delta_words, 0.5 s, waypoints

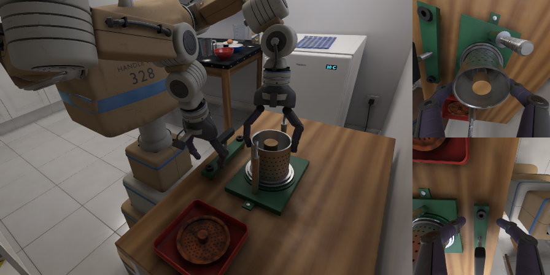R -31 392 496, 10 98 14, -80 0 60, 57, tips 0 -37 146, 0 37 147. L 127 348 482, -7 98 -20, 95 0 -32, 89, tips 0 54 146, 0 -51 147. Base. Camera 459, -5 54 84, 100 9 0

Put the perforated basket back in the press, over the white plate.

R right 0 open 1i500500500 L up 2 near 1 open 10t500506500i500493500 B500500500
